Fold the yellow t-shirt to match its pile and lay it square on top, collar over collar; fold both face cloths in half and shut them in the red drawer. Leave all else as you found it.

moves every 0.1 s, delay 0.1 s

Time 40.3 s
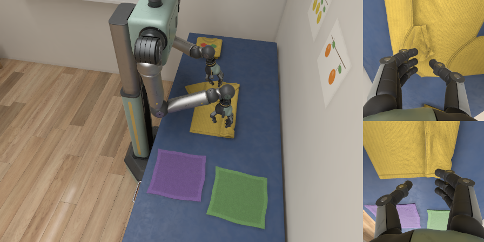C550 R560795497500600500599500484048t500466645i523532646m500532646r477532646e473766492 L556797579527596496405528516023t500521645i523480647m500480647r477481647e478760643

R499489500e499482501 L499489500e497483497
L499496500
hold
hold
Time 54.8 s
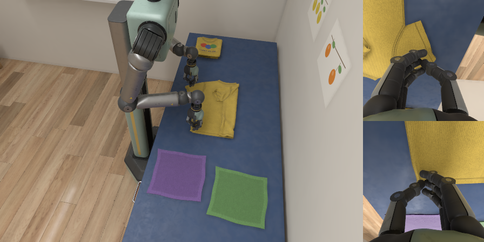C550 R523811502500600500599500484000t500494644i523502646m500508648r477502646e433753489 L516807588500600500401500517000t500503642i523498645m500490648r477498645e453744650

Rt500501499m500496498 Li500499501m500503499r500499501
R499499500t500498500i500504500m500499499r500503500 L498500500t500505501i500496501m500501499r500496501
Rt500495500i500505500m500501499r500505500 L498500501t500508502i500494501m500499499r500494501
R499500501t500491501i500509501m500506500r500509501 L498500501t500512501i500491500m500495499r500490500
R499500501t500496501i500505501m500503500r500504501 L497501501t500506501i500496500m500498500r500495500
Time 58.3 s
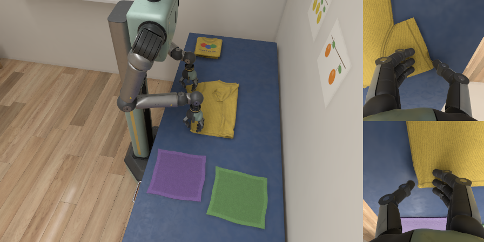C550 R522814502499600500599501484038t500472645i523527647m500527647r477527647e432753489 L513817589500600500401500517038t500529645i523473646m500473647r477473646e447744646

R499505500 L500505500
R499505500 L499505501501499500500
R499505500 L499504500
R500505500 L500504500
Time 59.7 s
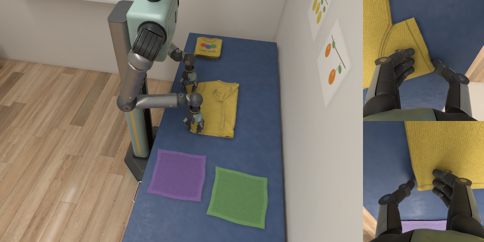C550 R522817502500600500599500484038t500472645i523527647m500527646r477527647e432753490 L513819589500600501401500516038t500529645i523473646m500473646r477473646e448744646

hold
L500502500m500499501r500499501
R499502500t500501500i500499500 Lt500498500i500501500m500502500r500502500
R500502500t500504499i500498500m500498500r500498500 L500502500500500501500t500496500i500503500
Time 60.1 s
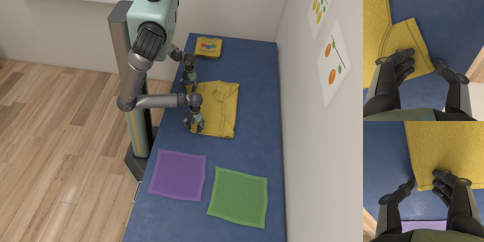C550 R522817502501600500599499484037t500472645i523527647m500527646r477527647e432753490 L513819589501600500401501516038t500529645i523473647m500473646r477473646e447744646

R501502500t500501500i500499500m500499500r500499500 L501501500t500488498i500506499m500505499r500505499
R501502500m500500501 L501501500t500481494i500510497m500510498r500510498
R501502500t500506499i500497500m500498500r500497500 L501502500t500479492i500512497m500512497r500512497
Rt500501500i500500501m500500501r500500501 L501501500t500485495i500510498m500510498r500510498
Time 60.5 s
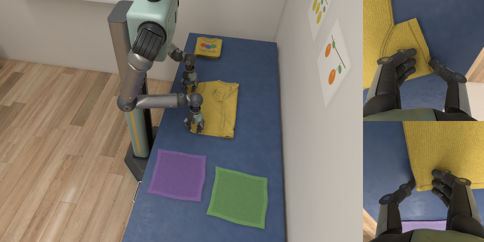C550 R522817502501600500599499483034t500473645i523525646m500525646r477525646e432753490 L514819589500600500401500516023t500519643i523479646m500478646r477478646e447744644

R501501500t500503500i500497500m500497500r500497500 L501501500t500493498i500507499m500507499r500507499
R501501500t500503500i500496500m500496500r500496500 L501501500t500499501i500504500r500504500
R501502500t500504500i500495500m500495500r500496500 L501501499t500502503i500502501m500502501r500502501
R501502500t500504500i500496500m500496500r500496500 L501501500t500504503i500500501m500500501r500500501
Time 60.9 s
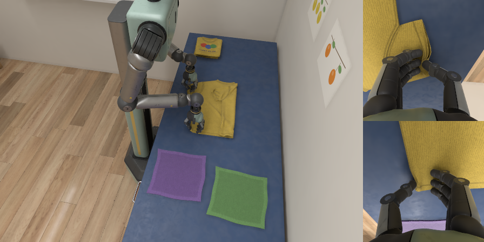C550 R523817502501600500599499483028t500476645i523522646m500522646r477522646e433753490 L514820589500600500401500516001t500506639i523489644m500488644r477488644e447745643

Rt500504500i500496500m500496500r500496500 L501501500i500500501
R500502500t500504500i500496500m500496500 L501502500t500503502m500499501r500499501
R501502500t500504501i500496501m500496501r500497501 L502502500t500499501i500501501m500501501r500501501
Rt500504501i500496501r500497501 L502501500t500497500
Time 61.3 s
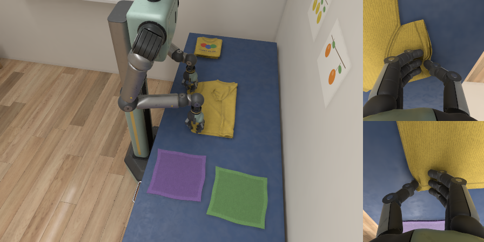C550 R524817502501600500599499483019t500481645i523517646m500517646r477518646e434753490 L515820589500600500401500516003t500510641i523490644m500489644r477489644e447745643

R500502500t500505500i500496500m500496500r500497500 L502501500t500492497i500503500m500503500r500503500
R500502500t500502499i500499500m500499500r500499500 L502502500t500491496i500504499m500504499r500504499
R501502499t500511495i500495498m500494498r500495498 L502502500t500489495i500506499m500507499r500505499
Rt500518491i500491496m500490496r500491497 Lt500489495
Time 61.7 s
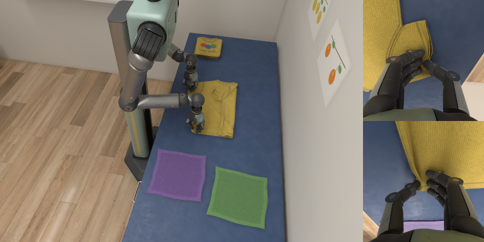C550 R525817502501600500599499483011t500485645i523513646m500514646r477514646e434754490 L516820589500600500401500516000t500508642i523493644m500490644r477492644e447746642

R501501500t500521490i500489496m500489496r500489497 L501501499t500486493i500505498m500509497r500505498
R501501500t500515492r500492497 L502502499t500485492i500504498m500509497r500505498
Rt500514493i500494498m500489496r500495498 L502502500t500485492i500504498m500510497r500504499
R501502500i500496499m500488496r500497499
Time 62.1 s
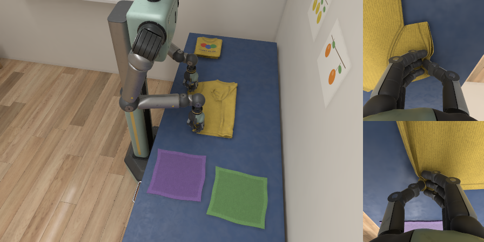C550 R525817502500600500599500483000t500494641i523504643m500512645r477505643e435754491 L516820588500600500401500516000t500507642i523499643m500490645r477497642e448746642

Rt500514493
Lt500485492m500511497r500501500
Ri500497499m500487496r500498500
L501501500r500501500
Rt500514492
Rt500515492i500497499r500498499 Li500502500m500513496r500501500
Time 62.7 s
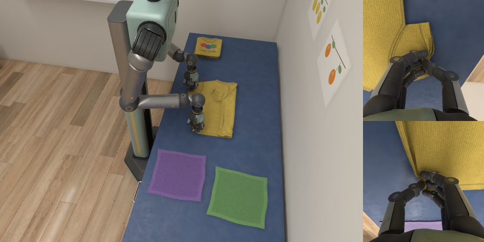C550 R525817502501600500599499483000t500495642i523502643m500512646r477502643e435754491 L516819589500600500401500516000t500505641i523500642m500489646r477500642e448746642

hold
R500502499 Lt500487493r500502500
Ri500497499m500486496 Li500502500
Ri500496499 Li500502499m500513495
Lr500501499
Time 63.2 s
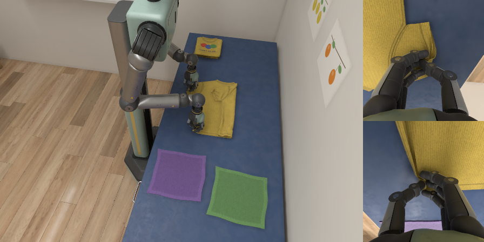C550 R525817502501600500599499484000t500495642i523502643m500512646r477501642e435754491 L516819589500600500401500516000t500500639i523502642m500490646r477502642e448746642

R500501499 L500501500i500502499r500501499
R500499499r500499500 L500497500500501500500
R500496499m500485495 L500493499t500490495
R500494499t500515492 L500489499t500490495
R500492500i500497498r500498500 L500486500m500515494r500501500
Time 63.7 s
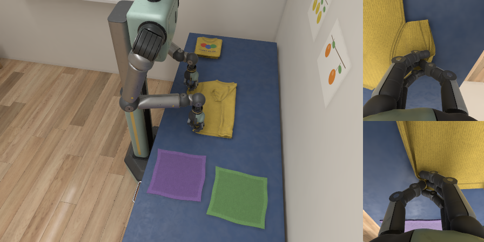C550 R525816502500600500599500484000t500497641i523501643m500513647r477500642e435754490 L516817588500600500401500517000t500499639i523503641m500489647r477502641e448746643

R500491500t500514492m500483494 L500484500t500490494i500501500
R500491500i500497498 L501482500m500516494
R500494500i500497499m500482493 L501486499t500490494r500501500
L500494499i500501500
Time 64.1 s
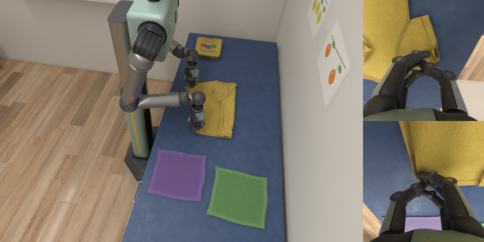C550 R525812502500600500599500484000t500498641i523500642m500514648r477499642e435754490 L517810588500600500401500517000t500499639i523504641m500489647r477503641e452745648

R500500500500500501500
Rr500499500 L500499500t500490494
Ri500497499 Lt500495497i500498501m500514495r500498501
Lt500501500i500495503m500510497r500495503
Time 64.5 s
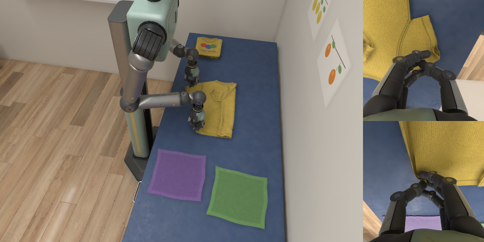C550 R525812502499600500599501484000t500498641i523499643m500514648r477498642e436754490 L517809588500600500401500517000t500498639i523505642m500488647r477504642e453745648

Rm500481493 Lt500507503i500492504m500506499r500492504
Rt500514493 Lt500508503i500493503m500504499r500493503
hold
Rt500514492 Lt500503501
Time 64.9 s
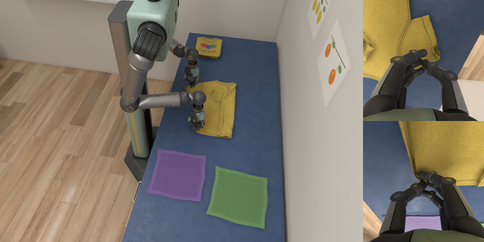C550 R525812502499600500599501484000t500499641i523499643m500514648r477498642e436754490 L517809588500600500401500517000t500505642i523497645m500491648r477496645e452745648

Ri500497499r500499500 Lt500496499i500501500m500505498r500501500
Rt500514491m500480492 Lt500488494i500506497m500509496r500506497
L498500499t500491495i500504498m500507497r500504498
Ri500497498m500479492 L495500499t500498499i500499500m500504498r500499500
L494500498t500509503i500490503m500497500r500491503
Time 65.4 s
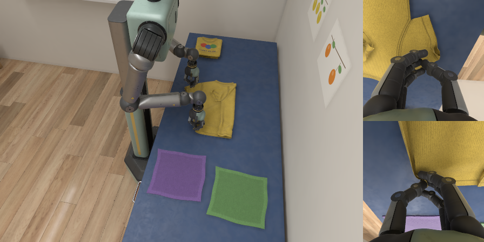C550 R525812502500600500599500484000t500499642i523498643m500514648r477497642e436754490 L517810588500600500401500517000t500503641i523500644m500491647r477499644e453745648

L494500498t500511503i500490503m500497500r500491503
Ri500497499 L495500499t500510502i500491502m500496500r500492502
L495499498
L495499498t500505501i500495500m500497500r500495500
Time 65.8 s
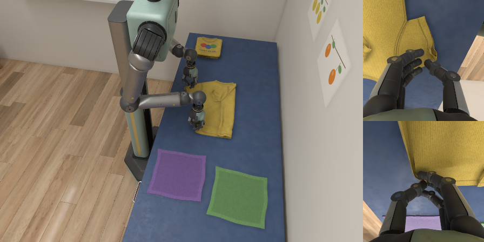C550 R525812502500600500599500484000t500499642i523497642m500514649r477497642e436754490 L515810588500600500401500517006t500512644i523491646m500488647r477491646e453744651

Rr500499499 L495500499
L495501499t500504501i500495500m500496500r500495500
L496500499
L496500499t500503500i500496500r500496500
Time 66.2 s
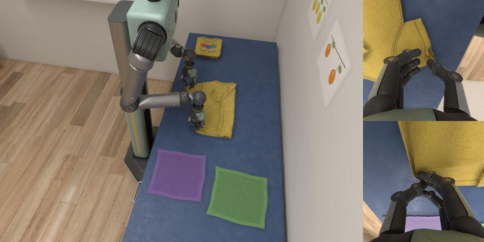C550 R525812502499600500599500484000t500499642i523497642m500514649r477497641e436754490 L513810587500600500401500517014t500516645i523486646m500485647r477486646e454744653

L496500498t500503500
L497500499t500503500i500497500m500497499r500497500
L497500500
L497501500t500503500i500497500m500497500r500497500
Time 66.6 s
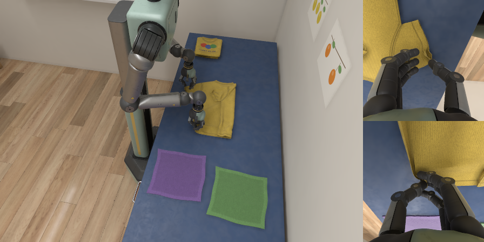C550 R525812502500600500599500484000t500499642i523497642m500514649r477496641e436754490 L511810586500600500401500517020t500520645i523482647m500482647r477482647e455743654

Lt500506500i500494500m500494500r500494500
L498501500t500509500i500491500m500491500r500491500
L498502500t500508500i500492500m500492500r500492500
L498504500
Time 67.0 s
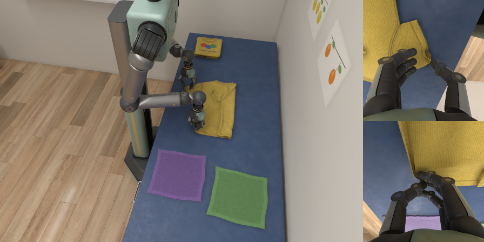C550 R525812502500600500599500484000t500499642i523497642m500514649r477496641e436754490 L511810586500600500401500517031t500525645i523476647m500476646r477476647e455743654

L498505500t500503500
L499506500
L499507500
L499508500
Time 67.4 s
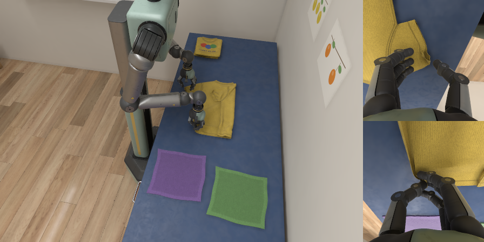C550 R525812502500600500599500484000t500499642i523497642m500514649r477496641e436754490 L510813586500600500401500517041t500530645i523471647m500472647r477471647e453743653

L499509499
L499506499
hold
hold
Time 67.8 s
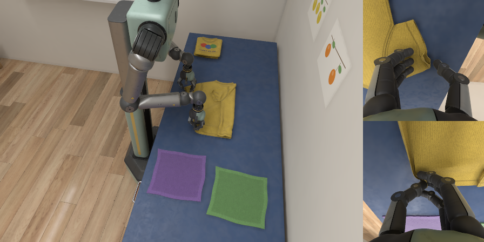C550 R525812502500600500599500484000t500499642i523497642m500514649r477496641e436754490 L510816586500600500401500517041t500530645i523471647m500471647r477471647e452743651

hold
L500501500
L500503500
L500504500
L500504500
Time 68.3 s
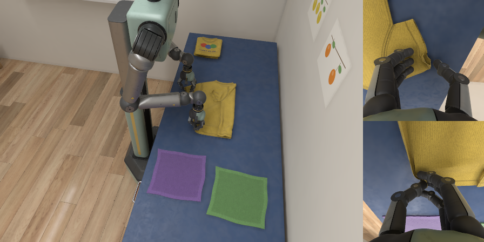C550 R525812502500600500599500484000t500499642i523497642m500514649r477496641e436754490 L510817586500600500401500517041t500531645i523471647m500471647r477471647e451743651

L499505500
L499505500
L500504500
L500504500
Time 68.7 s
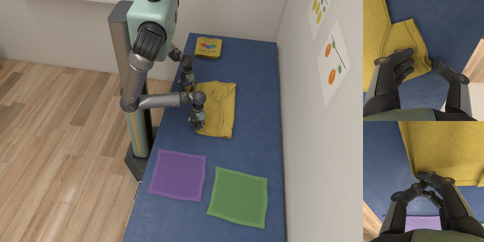C550 R525812502500600500599500484000t500499642i523497642m500514649r477496641e436754490 L510819586500600500401500517041t500531645i523471647m500472646r477471646e450744649

L499499500m500499500
hold
hold
hold
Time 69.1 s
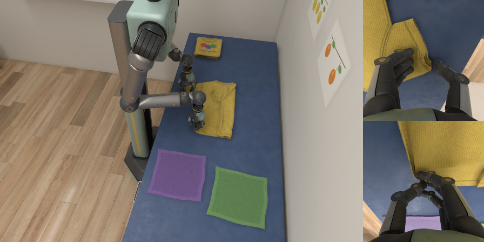C550 R525812502499600500599500484000t500499642i523497642m500514649r477496641e436754490 L510819586500600500401500517041t500531645i523471646m500471646r477471646e450744649

hold
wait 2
L500501500499500500500r500499500
hold
L499501500
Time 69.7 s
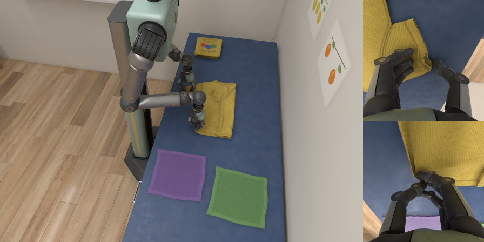C550 R525812502499600500599500484000t500499642i523497642m500514649r477496641e436754490 L510819586500600500401500517041t500531645i523471646m500471646r477471646e449743648

Lt500499500
L501501500t500496499i500502500m500501500r500501500
Lt500498500i500501500
L501501500t500497500i500503500m500504500r500503500
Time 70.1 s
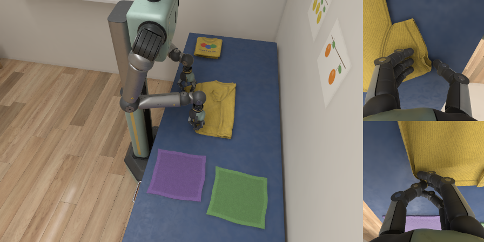C550 R525812502500600500599500484000t500499642i523497642m500514649r477496641e436754490 L510819586500600499401500517040t500530645i523472646m500471646r477471646e448743648

L501501500t500496500i500505500r500504500
L501501500m500504501r500504501
L501501501t500495500i500505500m500504501
L501501501m500504500r500504500
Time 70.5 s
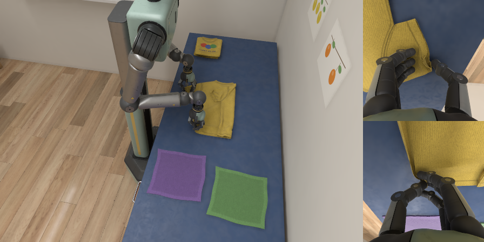C550 R525812502500600500599500484000t500499642i523497642m500514649r477496641e436754490 L511819586500600499401500517033t500526645i523476646m500475646r477475646e448744647

L501502500t500495500i500504500m500505500r500504500
L501502500t500497500r500504500
L500501501t500496500i500504500m500505500r500504500
L500501501i500504500r500504500
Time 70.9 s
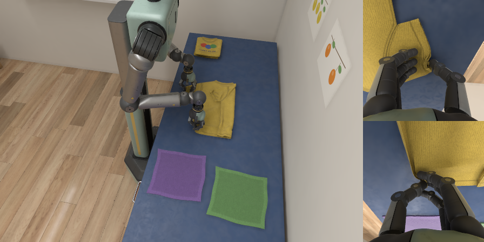C550 R525812502500600500599500484000t500499642i523497642m500514649r477496641e436754490 L511819586500600499401501517024t500521645i523480646m500480646r477479646e448744646

L501501500t500496500i500504500m500504500r500504500
Li500504500m500503500
L500501500t500496500i500504500m500504500r500503500
L500501500t500496500i500504500m500504500r500503500
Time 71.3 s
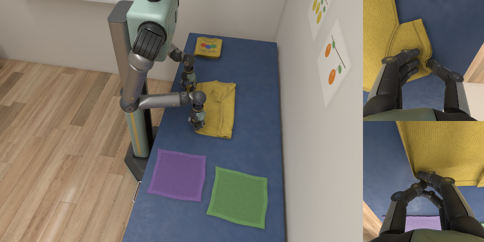C550 R525812502500600500599500484000t500499642i523497642m500514649r477496641e436754490 L512819587500600499401500517016t500518645i523484646m500484646r477483646e448744646

L501502500t500496500i500505500m500504500r500503500
Lt500496500m500504500r500503500
L500501501t500496500i500504500m500504500r500503501
L500501501t500496500i500504500m500504500r500503501
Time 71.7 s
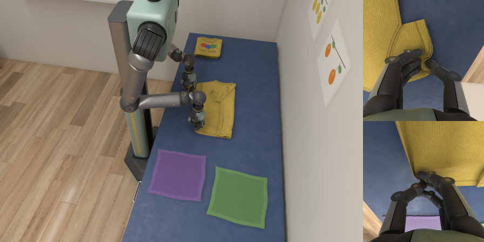C550 R525812502500600500599500484000t500499642i523497642m500514649r477496641e436754490 L513819586500600499401500517007t500513645i523489646m500489646r477486646e448744645

Lt500495500i500505500m500504500r500503500
Lt500495500i500505500m500504500r500504500
L499502501t500495500i500505500m500505500r500504500
Lt500494500i500505500m500501500
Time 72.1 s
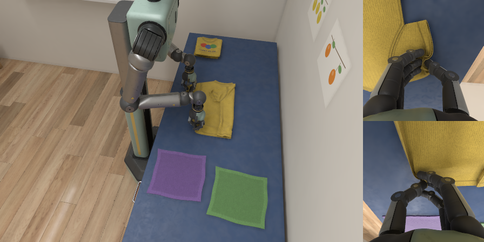C550 R525812502500600500599500484000t500499642i523497642m500514649r477496641e436754490 L513819586500600499401500517002t500511646i523493647m500491647r477490646e448745645

L499502501t500498499i500505500r500504501
Lr500504500
L500502500i500503500r500505500
Lr500505500
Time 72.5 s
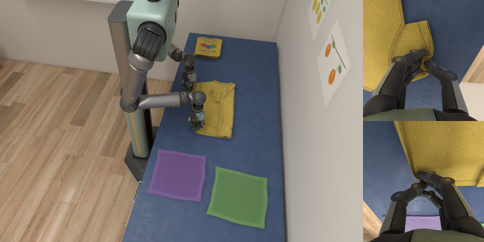C550 R525812502500600500599500484000t500499642i523497642m500514649r477496641e436754490 L513819587500600499401500517002t500510646i523498647m500490647r477494647e447745645

Lm500501500r500505500
Lt500491496i500504498m500504498r500502498
Lt500483492i500508496m500509497r500506497
Lt500476487i500512494m500513495r500509495
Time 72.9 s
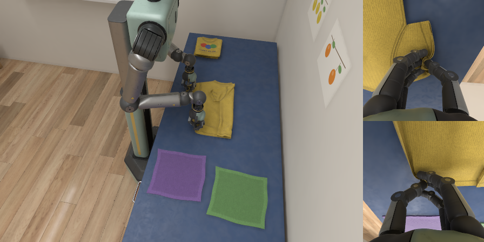C550 R525812502500600500599500484000t500499642i523497642m500514649r477496641e436754490 L513819586500600499401500517002t500510646i523500647m500491647r477498646e448745645

L499501501t500476487i500510495
Lm500514494
Li500503498m500516494
Li500501499r500502499
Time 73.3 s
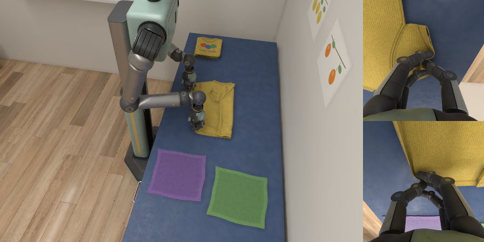C550 R525812502500600500599500484000t500499642i523496642m500514649r477496641e436754490 L513819587500600499401500517000t500506644i523510642m500488647r477505642e447744645

L500498501
L500496502501500500500
L501494502
L501490501m500520492r500502499
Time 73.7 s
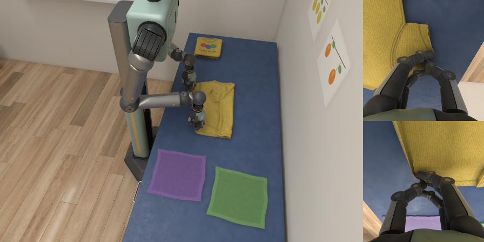C550 R525812502500600500599500484000t500499642i523496642m500514649r477496641e436754490 L513818587500600500401500517000t500502643i523511641m500485649r477506642e448744646

L500486500
L501484500
L503483499
L503482499
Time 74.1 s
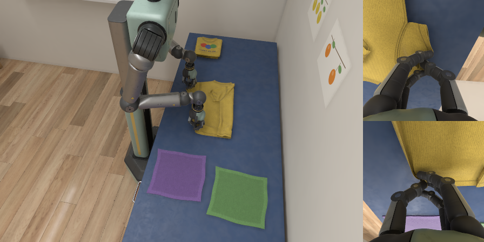C550 R525812502500600500599500484000t500499642i523496642m500514649r477496641e436754490 L514812587500600500401500517000t500501642i523510641m500484649r477507642e451744650

L504482499
L506483499
L505487499
L502494499
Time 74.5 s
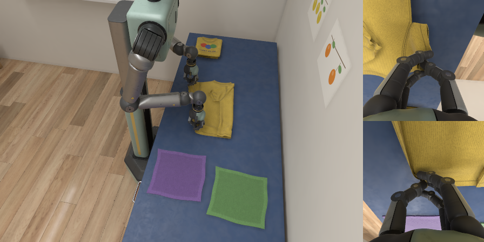C550 R525812502499600500599500484000t500499642i523496642m500514649r477496641e436754490 L516804587500600500401500517000t500500642i523510641m500484649r477507641e455744652

hold
hold
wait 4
R500495500 L505489500
R501491500 L511479499500499501500
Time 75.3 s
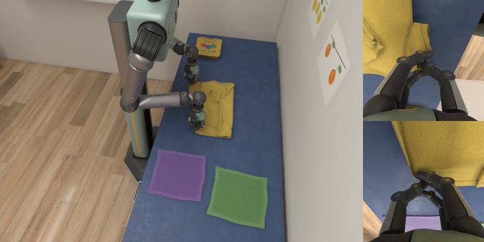C550 R525812502499600500599500484000t500499642i523496642m500514649r477496641e436754490 L516804587500600500401500517000t500500642i523510641m500484649r477507641e456745651

R502490499 L517475498
R504490498 L521476496500500500500
R506490498 L525478495
R507491499 L528481495
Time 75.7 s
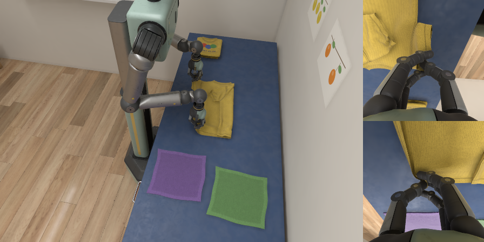C550 R526808502500600500599500484000t500499642i523496642m500514649r477496641e437754489 L524794586500600500401500516000t500500642i523510641m500484649r477507641e461749648

R508494498 L530487495
R509495497 L532491494
R510497498 L533496494
R510499498 L534500494
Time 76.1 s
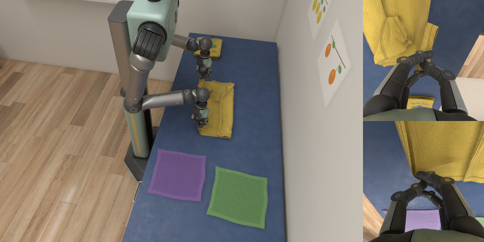C550 R530805501499600500599501484000t500499642i523496642m500514649r477496641e441756490 L537788584500600500401500516000t500500642i523511641m500484649r477507641e472754638

R510500498 L534505494500500501500
R510501498501500501500 L533510494
R510503497501500502500 L531514494501500501500
R509505498500500502500 L530516494501500502500
